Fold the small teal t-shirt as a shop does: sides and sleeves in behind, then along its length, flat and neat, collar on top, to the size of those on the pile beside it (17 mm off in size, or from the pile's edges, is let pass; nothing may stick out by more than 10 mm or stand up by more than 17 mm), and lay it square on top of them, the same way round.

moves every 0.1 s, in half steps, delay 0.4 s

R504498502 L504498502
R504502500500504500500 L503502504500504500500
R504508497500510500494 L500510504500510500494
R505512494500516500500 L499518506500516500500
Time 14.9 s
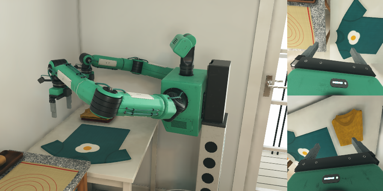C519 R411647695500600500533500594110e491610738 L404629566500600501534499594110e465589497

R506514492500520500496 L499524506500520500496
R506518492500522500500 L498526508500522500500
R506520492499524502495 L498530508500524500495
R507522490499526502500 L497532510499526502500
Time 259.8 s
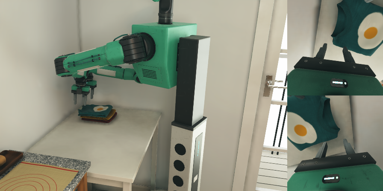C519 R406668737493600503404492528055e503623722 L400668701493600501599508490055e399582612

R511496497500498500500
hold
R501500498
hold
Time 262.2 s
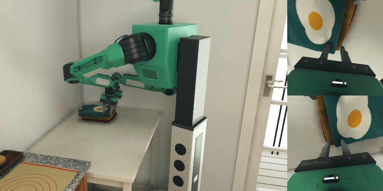C519 R448686727486599502402486515037e547642722 L443685696486599502598514484037e408595619

hold
R499498497
R497500496
hold
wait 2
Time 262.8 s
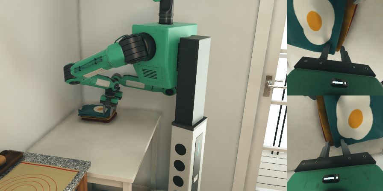C519 R448686727486599502402486515037e547642722 L443685696486599502598514484037e408595619

L501500498
R501500498 L501502498
hold
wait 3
L501502498
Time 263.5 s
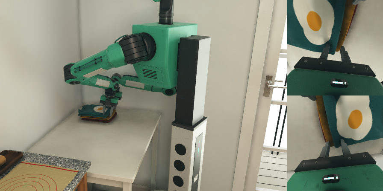C519 R447686727486599502402486515037e547642721 L443686696486599502598514484037e408595619

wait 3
L501502498
hold
L502502496
R501500498
hold
L499502497
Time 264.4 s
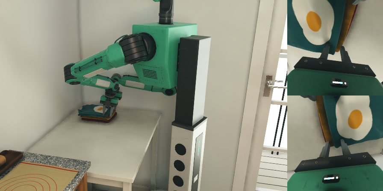C519 R447686727486599502402486515037e547642721 L443686696486599502598514484037e409595619

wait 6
R499498497499500497495 L499500497499500497495
R496498498498500495490 L496500498499500497490
R494500499499500497500 L495500497
R494500499501500503495 L496500498501500503495
R496498500503500508500 L494500499501500507500
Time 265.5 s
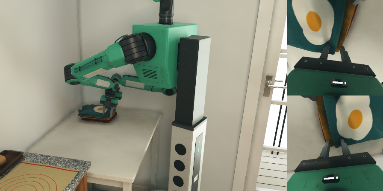C519 R447686727487599502402486515033e546642721 L443686696486599502598514484033e408595619

R496500498503500508493 L496502498501500507495
R496500500502500510500 L494500499502500510500
R494500499502500510495 L494500499502500510492
R494500499503500513500 L494500499503500513500e504494513
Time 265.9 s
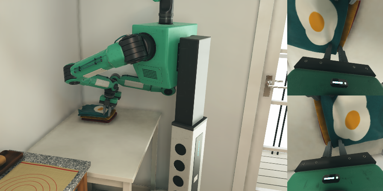C519 R446686727485599502402485515022e546641721 L441686696485599503597516484022e408595619

R494500499502500514496 L492502498502498514497
R494500499503502517500 L492500498503500517500
R496500500503502517495 L494502499503500517495
R495498502503500517495 L495500497503500515495
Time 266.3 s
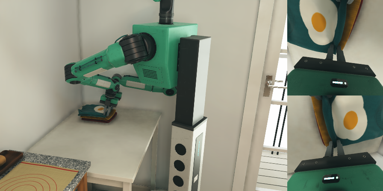C519 R445686727478598504404478515013e549642721 L441686696478597504596523484012e409594621

R496500500503500515500 L494500499502500514500
R496500500502500510500 L492500498502500510500
L495502497
hold
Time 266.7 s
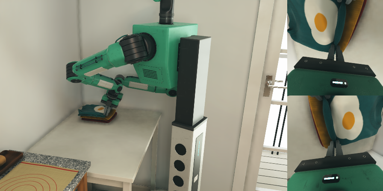C519 R444686727469595505406468515007e552643720 L440686696468595505593533485006e410594623

hold
hold
hold
R498500499502500505500e505504491 L496500498500500504500
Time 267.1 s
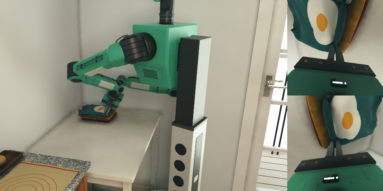C519 R444685727463593506408463515006e556643720 L439685696463593506592537485006e411594624

R501498498502500510500 L496496498500500509500
R504496497503500515500 L499496497503500517500
R504496500505502521500 L502496496504500522500
R508496497505502525500 L506496496505500525500
R511496497504502527500 L509496496504502527500
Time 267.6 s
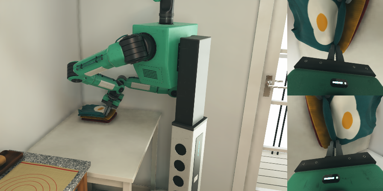C519 R444685727460592506410460514006e557644718 L439685696461592507590540485006e411594625

R515496497504502527500 L512496495504502527500
R515496497504504527500 L513496497505502525500e526504529
R515496497504504522500 L511496497504502522500
R512496495503502520500 L509496496503502520500
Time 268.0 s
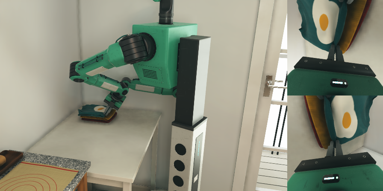C519 R445685727448585509416447514006e564645717 L440684696448585509584553486005e414594628

R508498497504500513500 L506498496502502514500
R505500498503500508500
L499498497501500503500
hold
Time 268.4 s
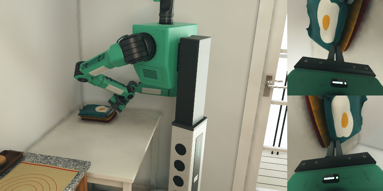C519 R448684727434574512427433514006e575645713 L442684696434574513573567487005e419596634

hold
hold
hold
hold
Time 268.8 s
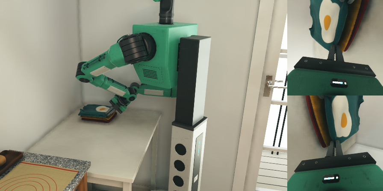C519 R448684727431571513431429513006e579645711 L443684696431571514570571487005e421597635

L500500496
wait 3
R504498497 L502498496
R505498496 L504498497
R506498496501502503500 L506498496501500503500
R509498496 L509498496500500504500
R511498497502500505500 L511498497500500504500
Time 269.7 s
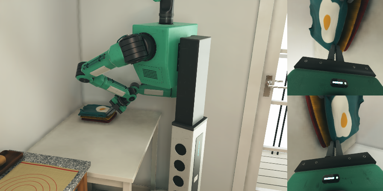C519 R448684727431571513430429513006e579645711 L443684695431571514570571487005e421597635

R508498497 L508498497500500504500
R506498496501500503500 L506498496
hold
L502498496502500501500
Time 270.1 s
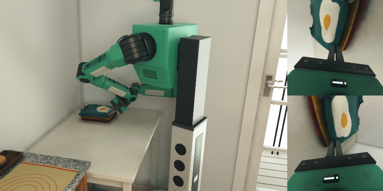C519 R450684726429569514432428513006e581645710 L444684695429569514568572487005e422597636

hold
R501498498
hold
L499500497499500497500
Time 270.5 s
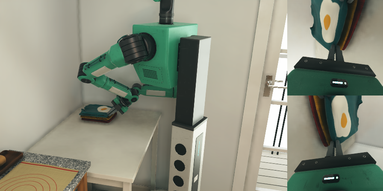C519 R451684726428568514433427513006e582645709 L445684695428568514567573487005e423598637

R501500498498500490500 L499500497497500487500
R502502496496500478500e468502515 L501502498496500478500
R499500497495500470500 L501504498496500473500
R500502496495500470510 L502504496496500473511
R506504496496500473500 L505504496496500473500e477490479
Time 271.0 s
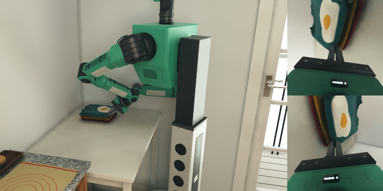C519 R451685726430570514431429513006e581645710 L445684695431571513569571487005e422598636

R511506497495498475522 L509506496495500475521
R513504496495498475500 L513504496495500475500
R516502495496500473507 L514504494496500473507
R514498494495500470500 L513500496495500470500
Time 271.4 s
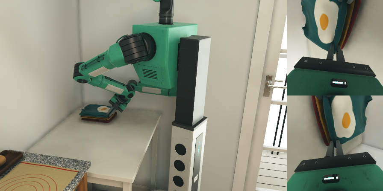C519 R451685726444582511420443516016e575645713 L445685695444582511580558485016e418597632

R509494496494500472505 L512496495494500472504
R504486497497500476500e453498508 L506486496495500475500
R501474498497500479500e453498508 L501474498497498479500
R495454497497500480500 L495456497497498480500
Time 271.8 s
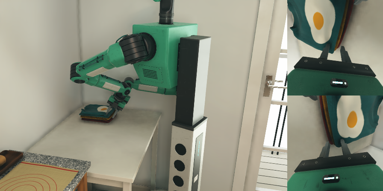C519 R454686725463592507409462517037e567644718 L448686694463592507591538482037e413596626

R489440499496500482500 L489442499496500482500
R479432501497500483500 L481432502497500483500e470460480
R473432504497500485500 L474432502498500486503e472458481
R469438504497500487500 L469440504497500487500
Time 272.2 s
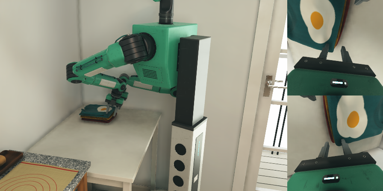C519 R454681725478597504404478518042e557643720 L448681694478598504596522482041e409593622

R471450503498500490500 L470452502498500490500
R482470500 L481472502
R494488499
L503498499500500500500
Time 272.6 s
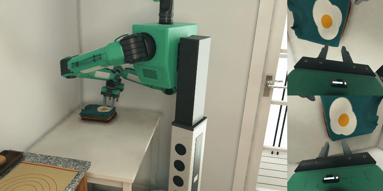C519 R449668727489599502402489519042e544640724 L443668695489599502598511481044e403585618

R503498499500500500500
L498498499500500500495
L482502500
L464506504501500503489
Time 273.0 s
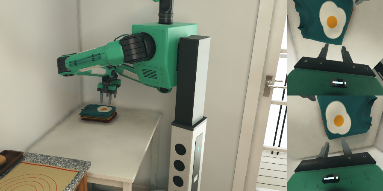C519 R446664727491600502402491519042e539638725 L440664696491600502598509481044e402584616

L449510508500500504500
L441516510500500504491
L434524511502500505500
L434530511502500505490e502506501
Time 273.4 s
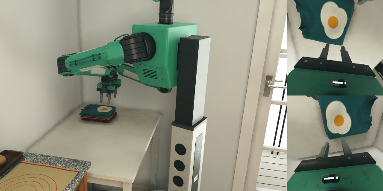C519 R446664727491600502402491519042e539638725 L438665696491600502598509481033e402583616

L435536509502500505500e504508505
L440540512502500505494e509514509
R501498498 L450544510502500505500
L457544510502500505500
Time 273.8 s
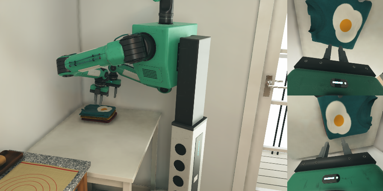C519 R446664727491600502402491519042e539638725 L423670699488599502597513481013e401584615

L462538508
L466530505501500503500
L473516504
L479506503
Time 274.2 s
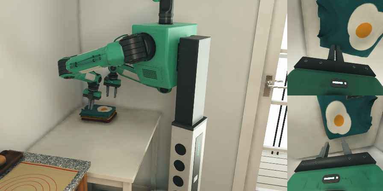C519 R446664727491600502402491519042e539638725 L413678702485599503597516481005e403587616

L480502503501500498497
L480500503500500496500
L481500502498500495507
L482500500499500493500
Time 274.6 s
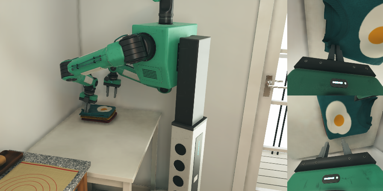C519 R446664727491600502402491519042e539638725 L406684703483599503597517481005e405590617

L487502500499500488500
L487502500497500487500
L491502500497500487500
L495502502497500487500
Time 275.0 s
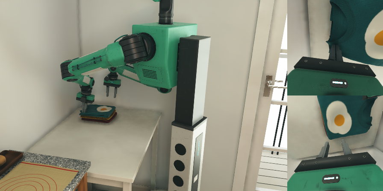C519 R446664727491600502402491519042e539638725 L402685704486599502597514481004e405591618

L498502499498500490500
L499502497499500493500
hold
hold
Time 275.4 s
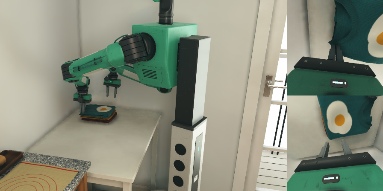C519 R446664727491600502402491519042e539638725 L399685704496600501598504481004e406592618

hold
L501502498
L501504498
hold
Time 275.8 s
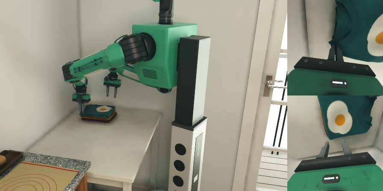C519 R446664727491600502402491519042e539638725 L399686705500600500598500481004e407593619

hold
L501504498
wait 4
L499498497
L499492497
L501482498e495486502
L502470496500500500516
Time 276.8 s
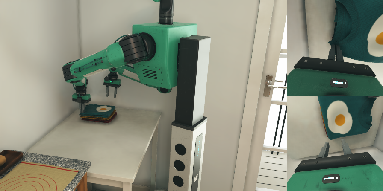C519 R446664727491600502402491519042e539638725 L399686705500600500598500481004e407593619

L506452496
L513438493500500500526
L523430489
L532430485500500500519
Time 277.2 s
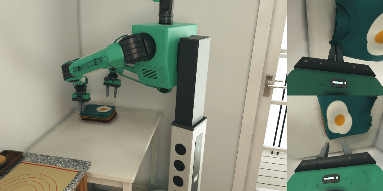C519 R446665727491600502402491519042e539638725 L399684705500600500598500481006e407592619

L539438484500500500500e480466481
L538448483500500500506e484470487
L532464485
L524476488
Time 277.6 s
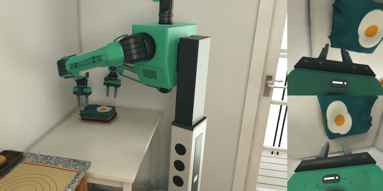C519 R446664727491600502402491519042e539638725 L402671703500600500598500481052e402586615

L515488492
L506494496
hold
hold
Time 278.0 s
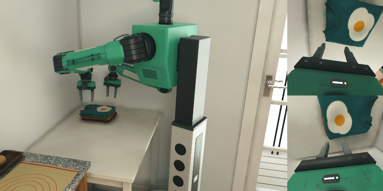C519 R446664727491600502402491519042e539639725 L409662700500600500598500481066e398580611

hold
hold
R504504493501500498496 L514498494500500500492
R505510485499500497487 L526500489500500500479
R508516479499500497500 L537502485
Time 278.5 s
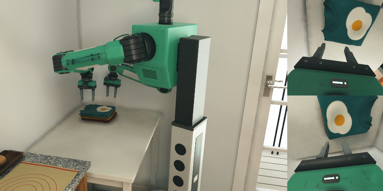C519 R446664727491600502402491519042e539639725 L410661700500600500598500481066e398579611

R509520478499500497489 L542504483500500500485
R509524478500500496500 L548508484
R507528477500500496491 L553510484500500500491
R506530479500500496500 L556514486e506512505
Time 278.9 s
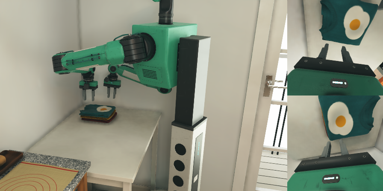C519 R447667725493600501402493519029e539639724 L415661698500600500598500481045e398580610

R506530479498500495500 L556518486500500500491e507510508
R503530481498500495500 L556522488
R501532485498500495500 L554524487500500500497
R503532490500500496500 L548524489
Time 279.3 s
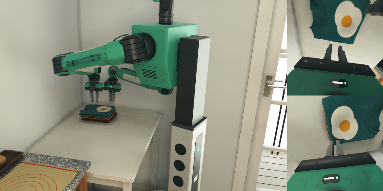C519 R448673720496600501402496519009e540641721 L425663695500600500598500481020e398582610

R502532496501500498503e499506488 L543522490
R501528498500500500503 L535518493
R501524498500500500495 L528516494
R503516499 L518508496
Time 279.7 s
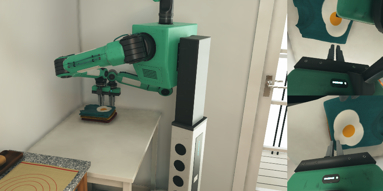C519 R449679717500600500402500519009e540642719 L436669693500600500598500481007e400586611

R501512498 L508502497500500500503
R501508498 L501498498500500500503
R501504498 L501498498500500500497
hold
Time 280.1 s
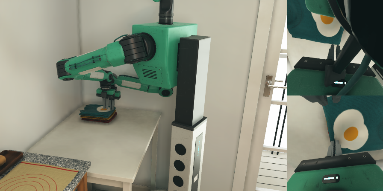C519 R449685717500600500402500519004e540642717 L442672692500600500598500481007e402588612

hold
hold
hold
R503504499
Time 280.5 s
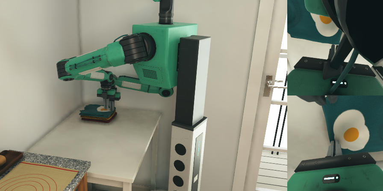C519 R449686717500600500402500519004e540643717 L442672692500600500598500481004e402589613

hold
R503496499
R502484501500500500506
R501464503 L501500503
R500448509500500500517 L504500506
R500440522 L510504516
R500440536500500500516 L511506526
R495444545 L515512537
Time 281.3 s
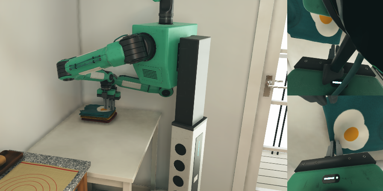C519 R449683718500600500402500519010e540642718 L442672692500600500598500481004e402589613

R493454544500500500512 L518516540e525508540
R492460538 L516522535502500501500
R491468527500500500508 L511524528
R490474515 L508530515
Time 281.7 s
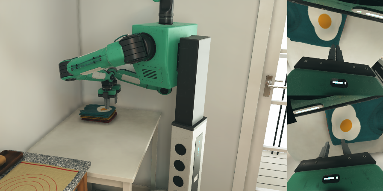C519 R448671724500600500402500519040e538639723 L444674697500600500598500481004e405590618

R493484505 L504530506
R497490501 L501528498
L501524498
L501518498
